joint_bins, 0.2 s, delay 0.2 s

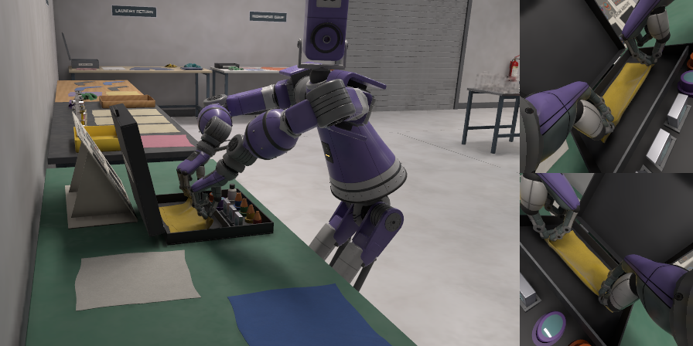R joints 99 33 -90 112 39 -71 69, 503 -13 49, 0 0 -100, 95 31 0, 0, tips 18 40 123, 23 49 123, 8 47 126, -10 43 56. L joints -46 128 46 116 49 -33 62, 503 163 48, 0 0 -100, -89 45 0, 0, tips 17 -37 123, 23 -52 124, 8 -46 125, -10 -43 56. Torso joints 433. Base. Camera 843 1492 556, -34 -90 -27, -94 34 3

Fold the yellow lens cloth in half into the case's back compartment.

124 128 127 128 124 129 129 1 128 128 128 128 128 128 128 128 128 128 128 128 122 128 129 128 121 128 133 0 128 128 128 128 128 128 128 128 128 128 128 128 128 128 128 128
